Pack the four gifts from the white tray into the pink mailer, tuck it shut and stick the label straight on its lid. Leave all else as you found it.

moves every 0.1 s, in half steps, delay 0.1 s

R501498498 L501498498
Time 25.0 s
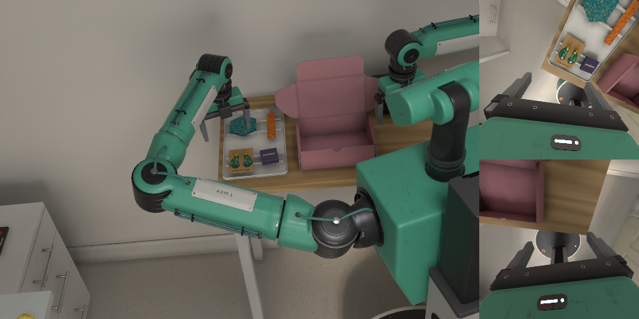C543 R568796585501600501596499529110e657753609 L450798589500600500595500530110e418756502

B498503494
B494511479
R503498497 B489522460
B486528449
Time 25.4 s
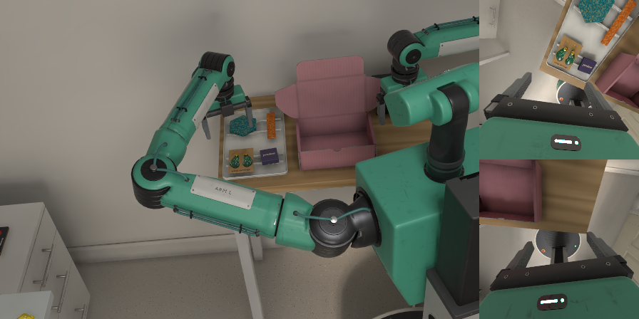C543 R571796583501600500597499523110e660753601 L453798593500600500597500525110e416756508

B485529448
B488523458
B493513476
hold
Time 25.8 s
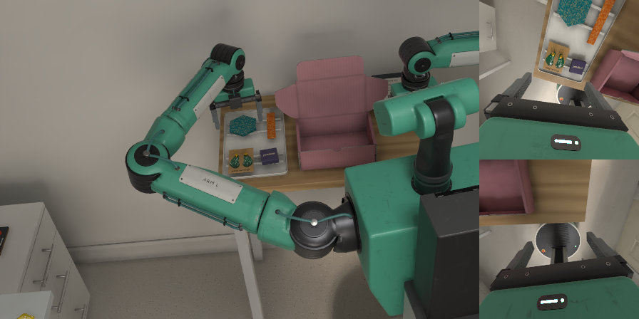C543 R574796574501600501599499512110e666753583 L458798599501600500599499513110e413756520

hold
hold
L501496496
hold
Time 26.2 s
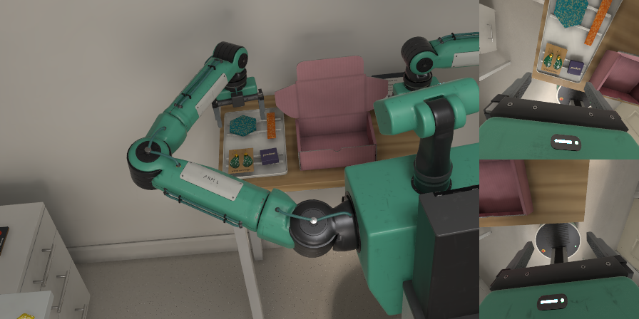C543 R575796575501600500599499512110e667753583 L459798599500600500599500513110e413756520

hold
hold
L498526536500504500482
L495554573500506500500
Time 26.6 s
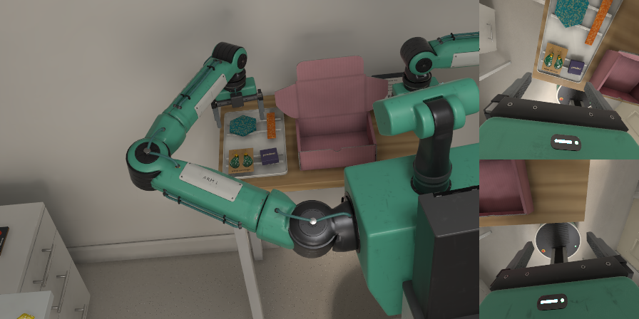C543 R575796575501600500599499512110e666753583 L459800601501600500599499512097e413756521

L494570593500508500500
L495568591502508501500e536514568
L495566588502508501500
L494564590502508501500
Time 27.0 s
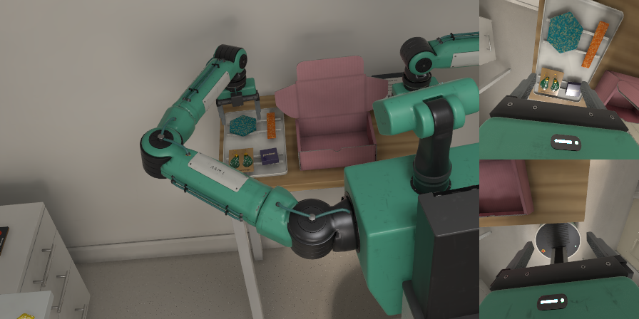C543 R575796575501600500599499512110e666753583 L457815621501600499600499507092e421760535

L493568591502510501500
L495564585503508503500
L498540554
L500512518502502501500
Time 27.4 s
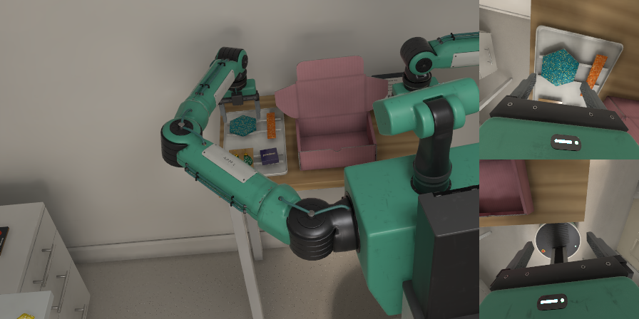C543 R575796575501600500599499512110e666753583 L456828637500600499600500502092e429766548

L500496500
hold
hold
hold
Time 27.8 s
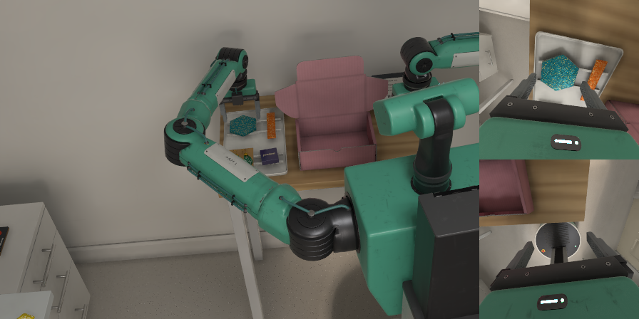C543 R575796575501600500599499512110e666753583 L456828637500600500600500501092e430766548

hold
hold
L503494497
hold
hold
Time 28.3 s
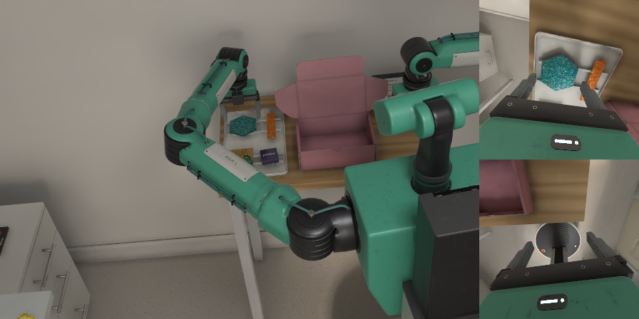C543 R575796575501600500599499512110e666753583 L456827637500600500600500501092e430766548

hold
L498518499500502500503e505502504
L498536499500504500496
L500542500
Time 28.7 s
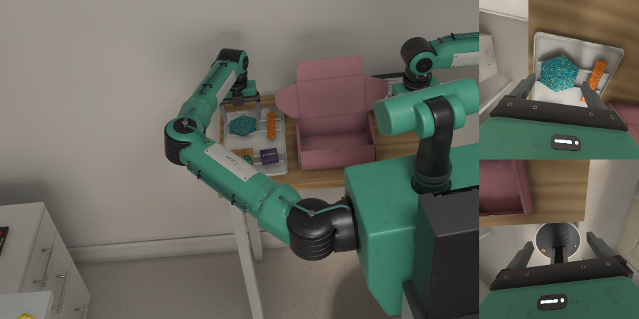C543 R575796575501600500599499512110e666753583 L456831637500600500600500500088e430766548

L501532498
L501518498
hold
hold
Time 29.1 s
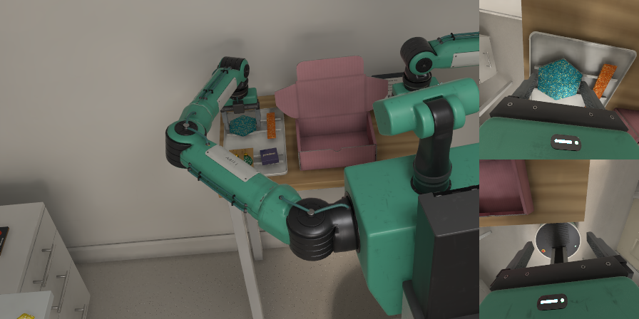C543 R575796575501600500599499512110e666753583 L456836637500600500600500499088e430769549

L503496497501500498494
hold
L501498498500500500494
hold
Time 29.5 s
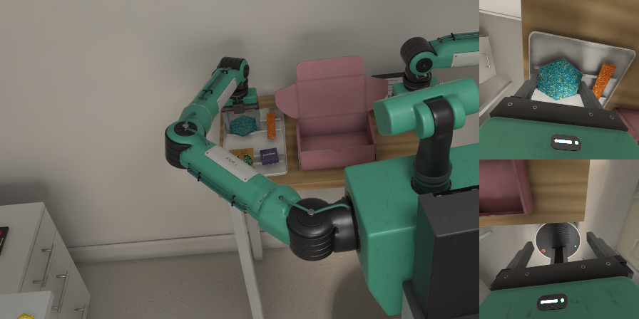C543 R575796575501600500599499512110e666753583 L456836637500600500600500499082e429769549

L501492498
L502466491
L507438480
L520436446e475472465
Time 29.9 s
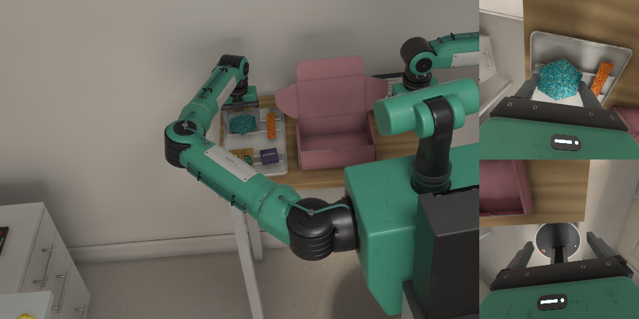C543 R575796575501600500599499512110e666753583 L456830636500600500600500499082e428766547

L532452411e461474448
L538464395e457480439
L542468393e462486443
L555470402e473488455
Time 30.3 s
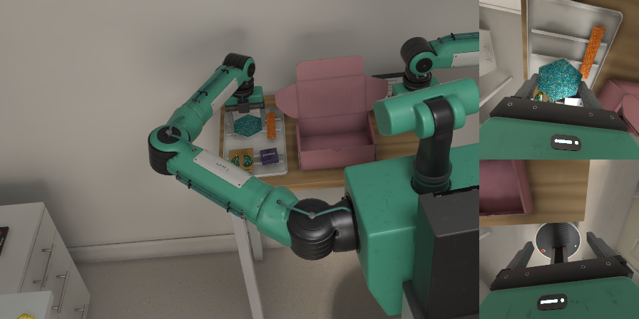C543 R575796575501600500599499512110e666753583 L463821617500600501600500499082e420762535

L570472415
L591482444497498500500
L609488472
L618494491e547482562
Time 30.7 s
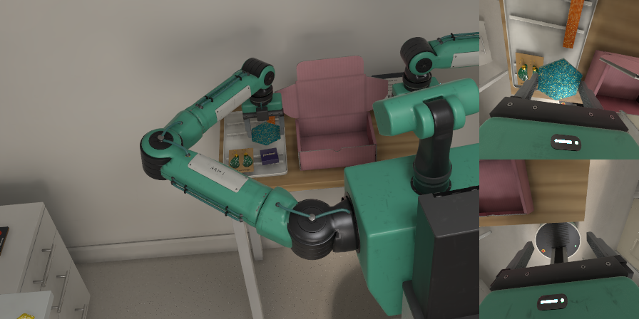C543 R575796575501600500599499512110e666753583 L481817605500600500600500500082e420759535

L619496497500500500500e554480565
L618496498e560484568
L616496500e566486567
L616496500e570488566
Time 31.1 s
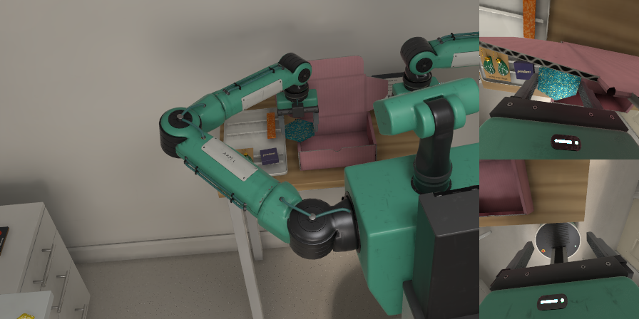C543 R575796575501600500599499512110e666753583 L505817605500600500600500500082e433755548

L616496500501498498500e576486562
L616496500
L606496499
L569496499500500500500
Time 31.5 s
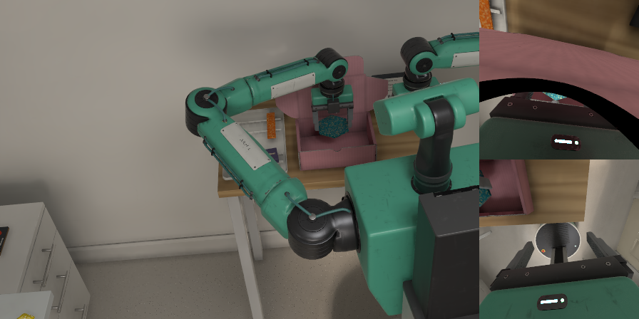C543 R575796575501600500599499512110e666753583 L529816605500600500600500501082e448753561

hold
hold
hold
hold
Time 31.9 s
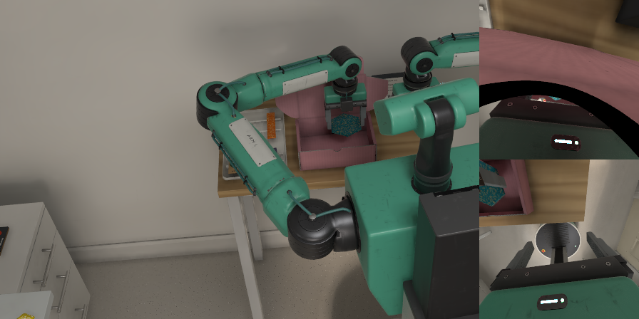C543 R575796575501600500599499512110e666753583 L532816605500600500600500501082e451752562

L501498498
hold
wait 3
L498498499
L497500497
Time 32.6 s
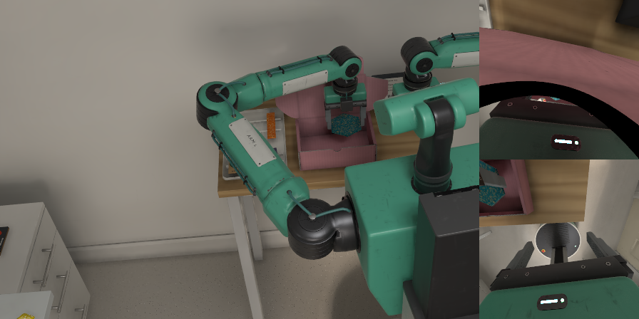C543 R575796575501600500599499512110e666753583 L532816605500600500600500501082e451752562

hold
hold
hold
L501532498
L503568497500502500500e505532512
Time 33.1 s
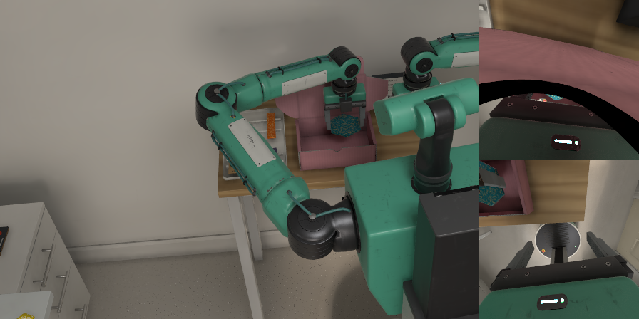C543 R575796575501600500599499512110e666753583 L532817605500600500600500501082e451754562

L501588496e504542514
L501582496e501542511
L501562496e501534508
L500536497e505520507
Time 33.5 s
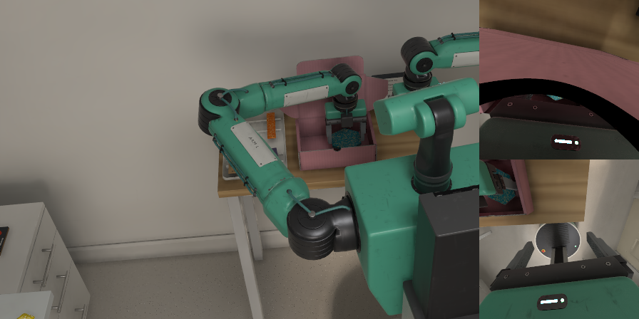C543 R575796575501600500599499512110e666753583 L532834605500600499600500500082e451762565

L501516498
L500504497500500500510
hold
hold
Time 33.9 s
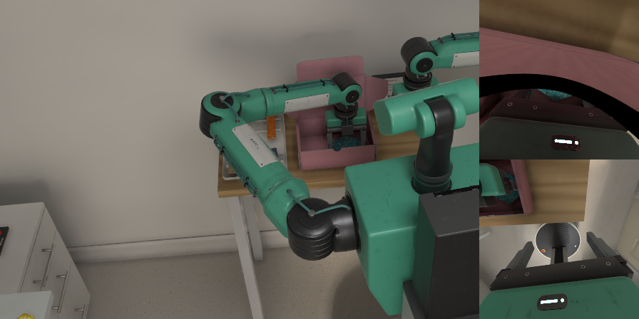C543 R575796575501600500599499512110e666753583 L532837605500600500600500500082e451762565

hold
hold
L501498498
hold
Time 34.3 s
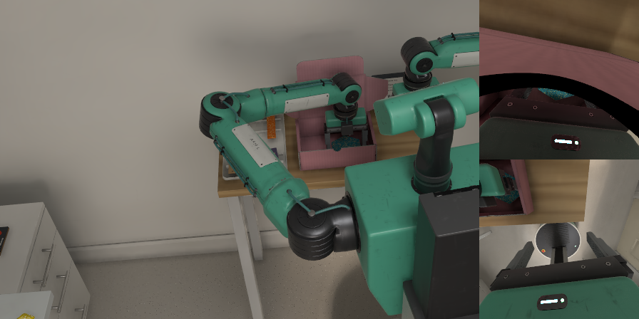C543 R575796575501600500599499512110e666753583 L532838605500600500600500500092e451762565

hold
hold
L500456497
L498412499
L491392498
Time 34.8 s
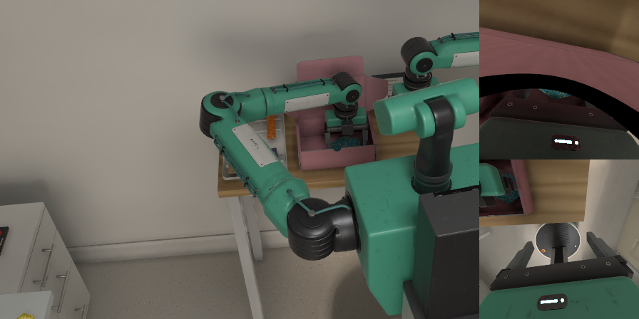C543 R575796575501600500599499512110e666753583 L533832605500600500600500500092e451759564

L477404496e481456476
L442438497e459474465
L408474500501500498460e434496451
L388498498500500497460e421516442
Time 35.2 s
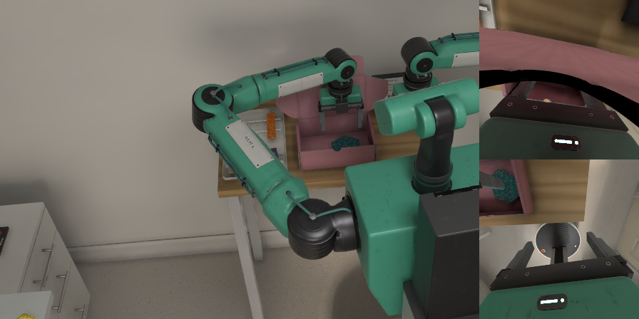C543 R576796575501600500599499512110e666753583 L525816604500600500600500500092e442753556

L385502499500500497460e425520440
L388502498500500500479e433518440
L388502498500500500500e439516439
L389502497e443516438
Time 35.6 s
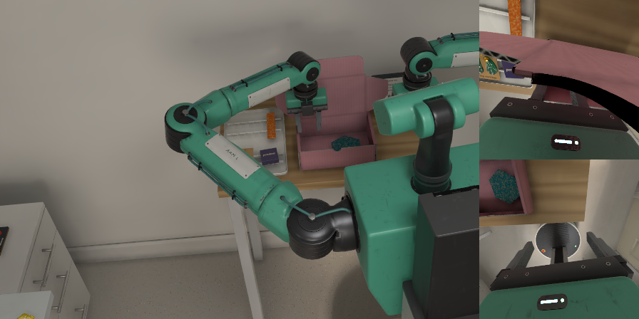C543 R575796575501600500599499512110e666753583 L500816605502600500600498500044e427757543

L388504498
L388504501500500500500
L392504509500500497500
L406504535
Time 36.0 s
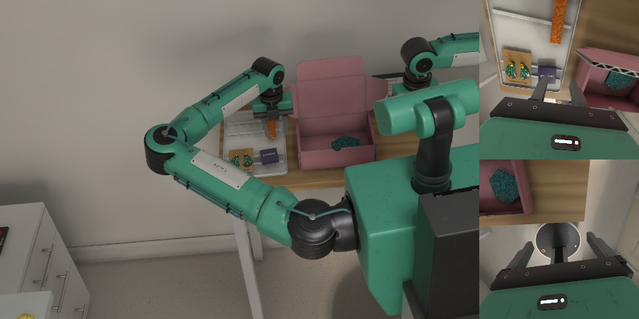C543 R575796575501600500599499512110e666753583 L477817605503600500600497500044e417761531

L428504565e510502516
L460506592500498500500
L491504606
L527506600
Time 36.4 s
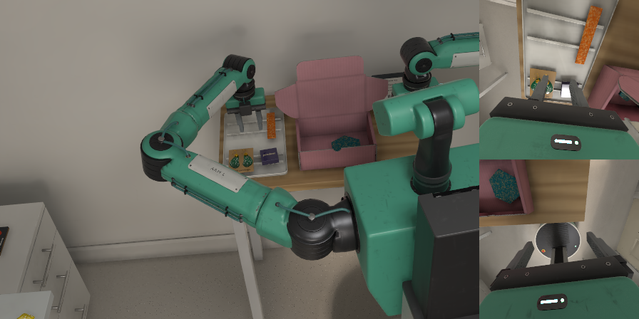C543 R575796575501600500599499512110e666753583 L463819619505600499600495501044e422762538

L557510584503500500500
L573530553e556508564
L570546526
L546534508
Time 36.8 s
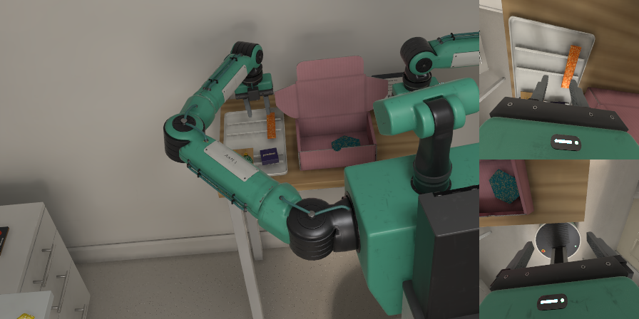C543 R575796575501600500599499512110e666753583 L474824634505600500600495501044e433764551

L520512501
L504500498501500498500
hold
L501498498
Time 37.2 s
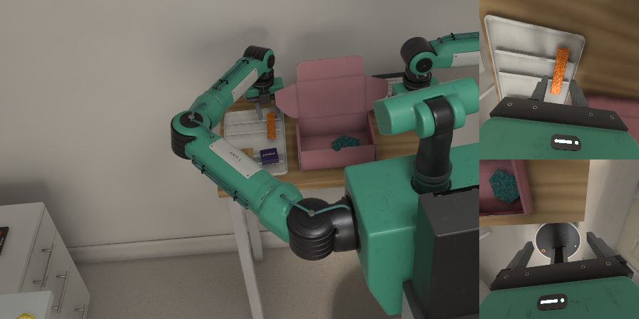C543 R575796575501600500599499512110e666753583 L477828635505600500600495501044e433765552

hold
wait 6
L501512498
L501526498500502500500
L501534498
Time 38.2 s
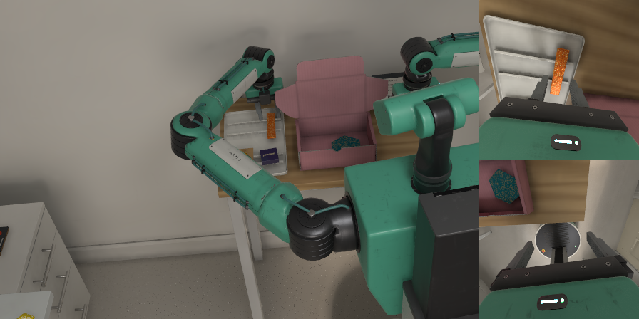C543 R575796575501600500599499512110e666753583 L478829635505600500600495501044e433766552

L501530498500502500496
L501524498
L501516498500500500496
L501508498500500500496
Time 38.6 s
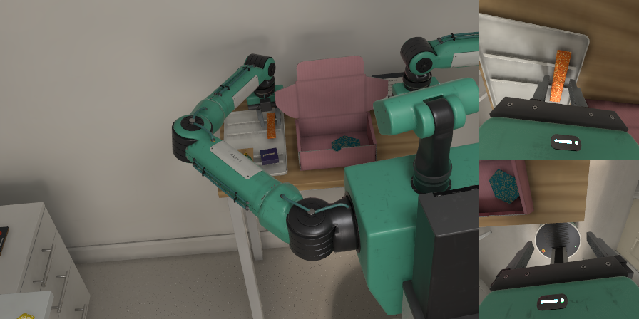C543 R575796575501600500599499512110e666753583 L478835635505600500600495500037e434769553

L501502498500500500496
L501498498502500501496
L501498498502500501496
L500498497500500500496
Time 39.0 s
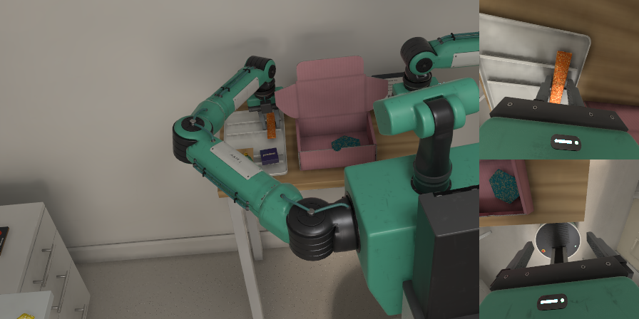C543 R575796575501600500599499512110e666753583 L478836635505600500600495500029e434769553

L500498497500500500496
L501498498500500500496
L501498498500500500496
hold
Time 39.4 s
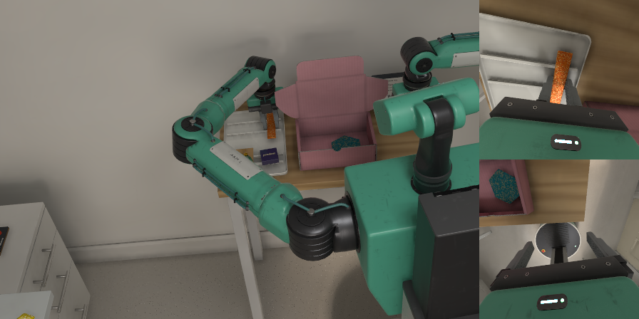C543 R575796575501600500599499512110e666753583 L478836635505600500600495500025e434769553

L500494497500500500496
L497470497e503484500
L487444494e498470493
L456436486
L431448472
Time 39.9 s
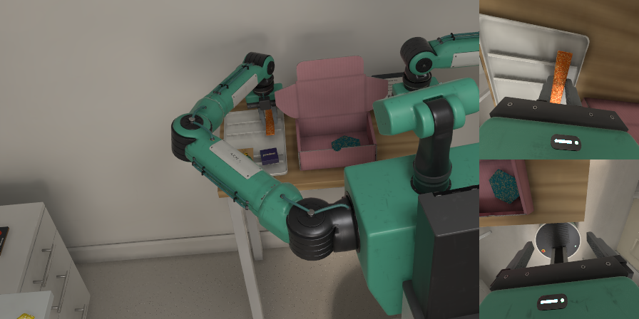C543 R575796575501600500599499512110e666753583 L476829635505600500600495500025e432765550

L435458447500500503500
L462464422
L491468403
L512474397499500502500e460488439
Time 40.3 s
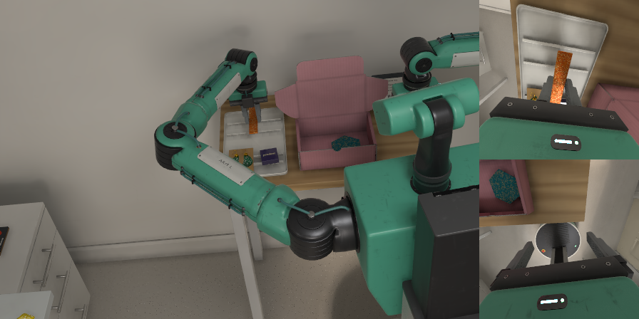C543 R575796575501600500599499512110e666753583 L464821623504600501600496500025e421763537

L528478397e469486447
L538478406
L563484430499500502500
L588488459497498503500
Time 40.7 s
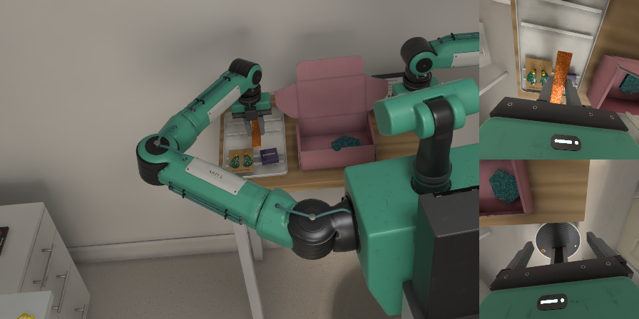C543 R575796575501600500599499512110e666753583 L470816603503600501600497500025e415761527

L604494489
L608498506499500502500e551480570
L607500513e558476571
L606498512502500501500
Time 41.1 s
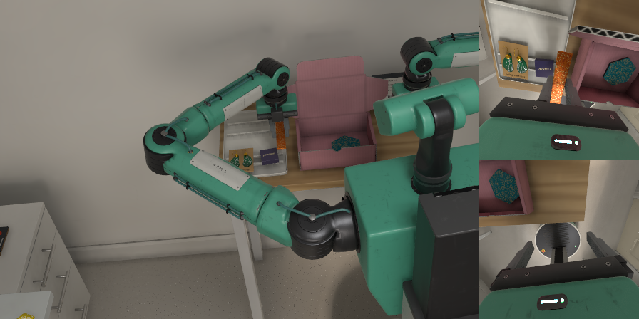C543 R575796575501600500599499512110e666753583 L491816601501600500600499500025e425756540

L604498511
L599498511502500501500
L564498508
L524498502
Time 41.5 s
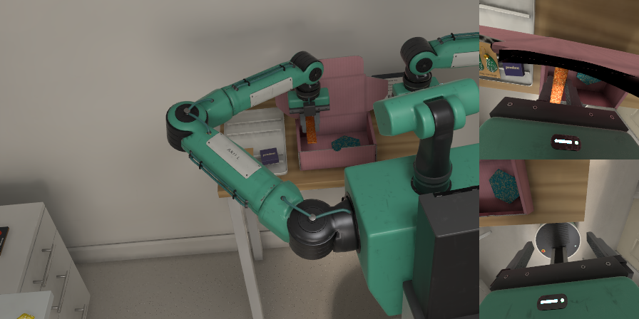C543 R575796575501600500599499512110e666753583 L512816604500600500600500500025e437754552

hold
hold
hold
hold
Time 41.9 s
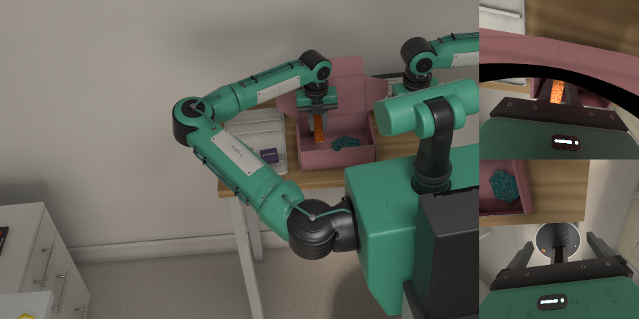C543 R575796575501600500599499512110e666753583 L513816604500600500600500500025e437754552

L500534500
L498570499e501532511
L498592499e504536514
L498584499500500500500
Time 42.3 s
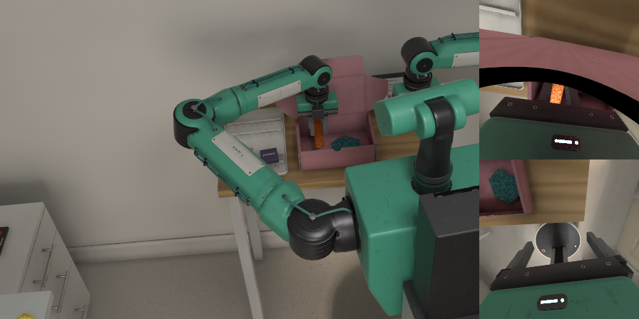C543 R575796575501600500599499512110e666753583 L513825604500600500600500500025e437759554

L500564497
L500538497
L501516498
L501504498500500500510
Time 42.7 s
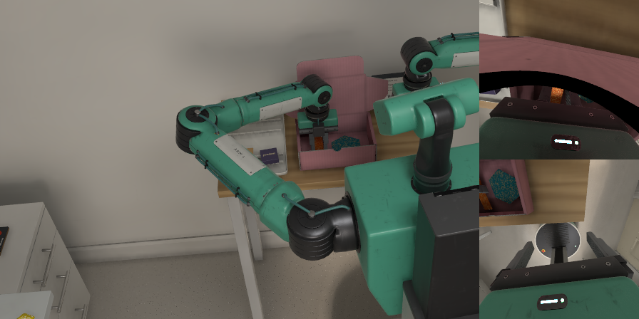C543 R575796575501600500599499512110e666753583 L513837604500600500600500500025e437764555

hold
hold
hold
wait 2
L498456499
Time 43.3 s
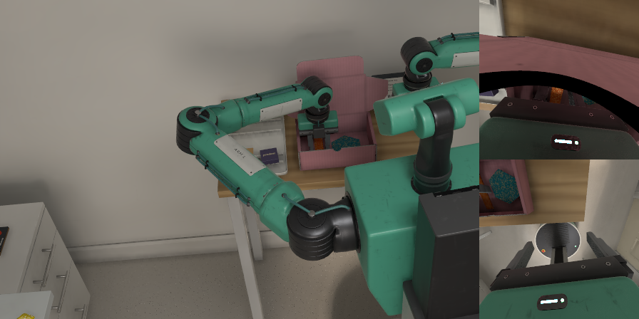C543 R575796575501600500599499512110e666753583 L513838604500600500600500500035e437764555

L500414497
L501392498e502450489
L495402496e500454487
L466428494500498500500e481472473
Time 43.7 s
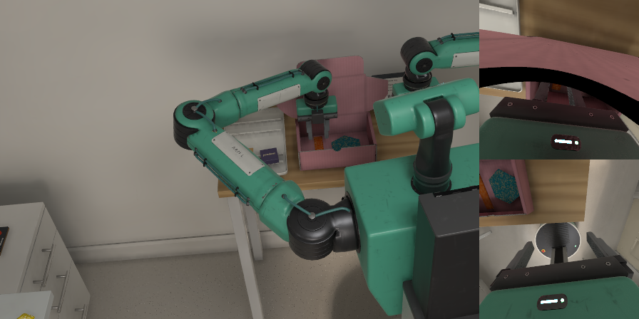C543 R575796575501600500599499512110e666753583 L512819604500600500600500500035e436755552

L433460489500494500529e458492456
L407494486500492500500e445508445
L398512483500494500500
L394522482500494500500
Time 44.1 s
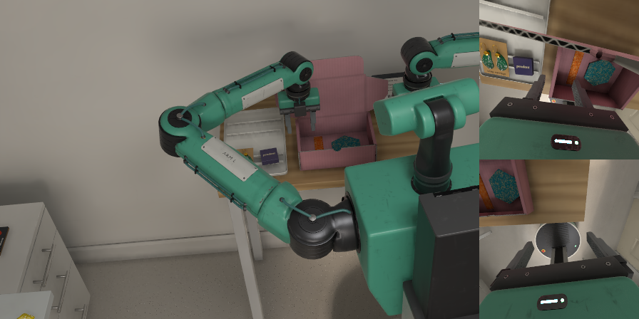C543 R575796575501600500599499512110e666753583 L495816602500600500600500504064e426756541

L398526483500492500500
L414542487499492502500
L435556489
L466542494500498500500
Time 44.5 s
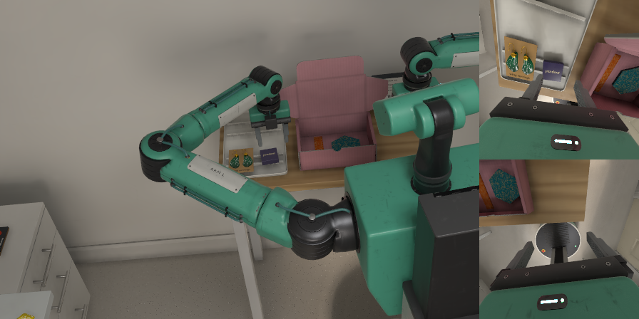C543 R575796575501600500599499512110e666753583 L477824599500600500600500509064e416763530

hold
L501498498
hold
hold
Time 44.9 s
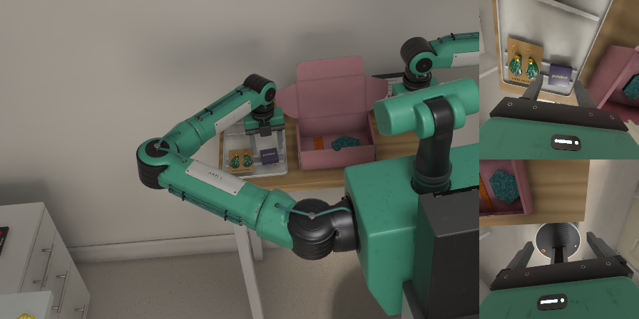C543 R575796575501600500599499512110e666753583 L475827599500600500600500509064e415764529

hold
L504518498e503498505
L504536498502498501497
L504540498
L503530500500500500497
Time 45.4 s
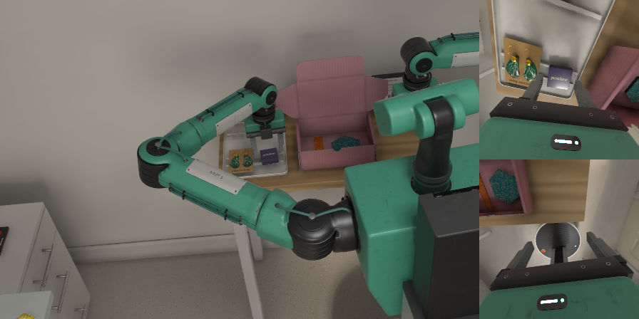C543 R575796575501600500599499512110e666753583 L475831599500600500599500510061e416765529

L501516498500500500500
L501504498500500500497
hold
L501498498500500500497
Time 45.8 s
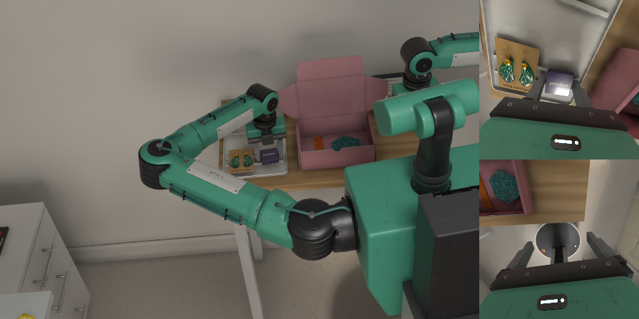C543 R575796575501600500599499512110e666753583 L476835599500600500599500510056e416766530

hold
L501498498500500500497
hold
L501498498500500500497
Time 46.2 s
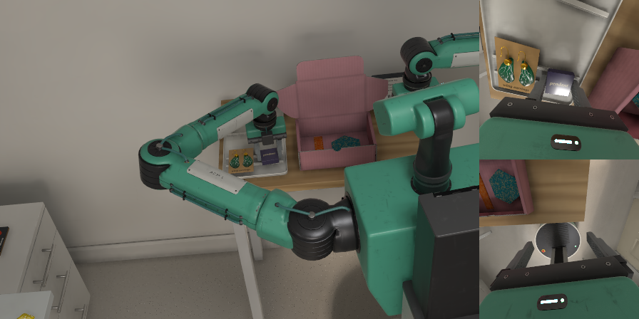C543 R575796575501600500599499512110e666753583 L476835599500600500599500510049e416766530

hold
L501492498
L501466498
L504438498
L517422496
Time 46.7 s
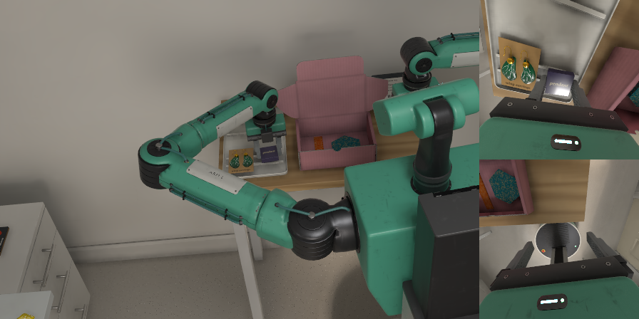C543 R575796575501600500599499512110e666753583 L476829599500600500599500510049e416764529

L534424495500502500500e517468517
L565436498502506501500e531464537
L591452502500508503500e544468556
L606470509499508502500e556472570
